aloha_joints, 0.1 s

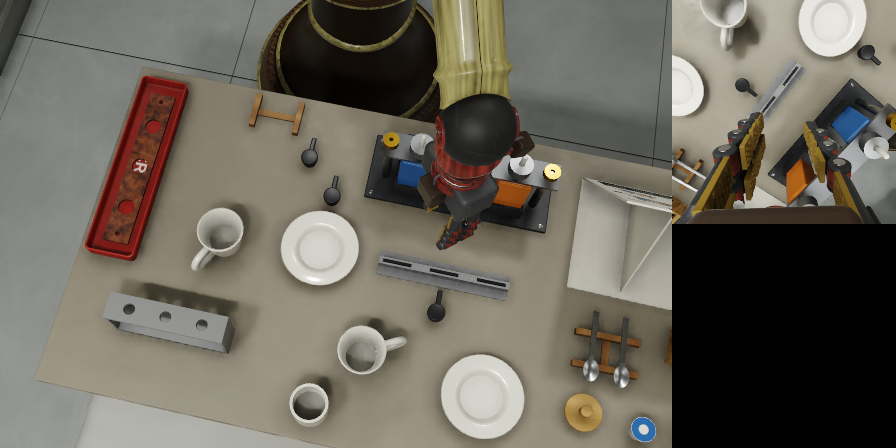R joints -42 37 21 64 0 58 70, 564 488 201, -1 0 -100, -46 -89 1, 44. Torso joints 255. Camera 965 582 1221, -29 -19 -94, -57 82 0
[-0.739, 0.647, 0.366, 1.118, 0.004, 1.015, 1.219, 0.33, 0.255]

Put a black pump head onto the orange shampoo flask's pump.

[-0.738, 0.809, 0.288, 0.939, 0.004, 1.094, 0.954, 0.33, 0.255]
